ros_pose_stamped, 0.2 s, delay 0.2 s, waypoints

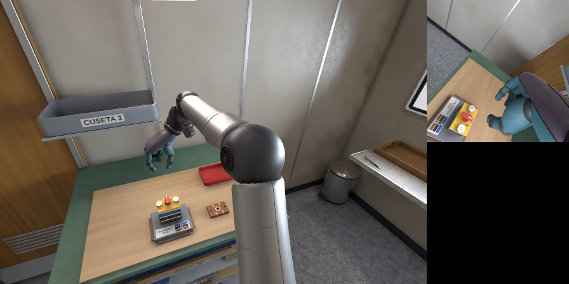R 587 107 300, 0 0 -100, 0 100 0, 17, tips 15 24 124, 15 69 125, 6 44 75, -10 40 66, -21 39 60. Base. Camera 27 123 752, 79 -29 -55, -34 -94 0
pose: {position: {x: 0.5868, y: 0.1075, z: 0.2996}, orientation: {x: 0.000, y: 1.000, z: 0.002, w: 0.002}}
gripper: {position: 0.0171}
thumb: {thumb_x: 0.0146, thumb_y: 0.0244, thumb_z: 0.1244}
index: {index_x: 0.0148, index_y: 0.0694, index_z: 0.1253}
middle: {middle_x: 0.0064, middle_y: 0.0435, middle_z: 0.0746}
ring: {ring_x: -0.0099, ring_y: 0.0401, ring_z: 0.0659}
little: {little_x: -0.0213, little_y: 0.0391, little_z: 0.0600}
base: {forward: 0.0000, left: 0.0000, turn_left: 0.000}

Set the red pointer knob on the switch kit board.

pose: {position: {x: 0.5868, y: 0.1075, z: 0.2696}, orientation: {x: 0.000, y: 1.000, z: 0.001, w: 0.002}}
gripper: {position: 0.0170}
thumb: {thumb_x: 0.0147, thumb_y: 0.0244, thumb_z: 0.1244}
index: {index_x: 0.0144, index_y: 0.0696, index_z: 0.1250}
middle: {middle_x: 0.0061, middle_y: 0.0430, middle_z: 0.0741}
ring: {ring_x: -0.0098, ring_y: 0.0404, ring_z: 0.0662}
little: {little_x: -0.0217, little_y: 0.0385, little_z: 0.0606}
base: {forward: -0.0003, left: 0.0006, turn_left: 0.000}
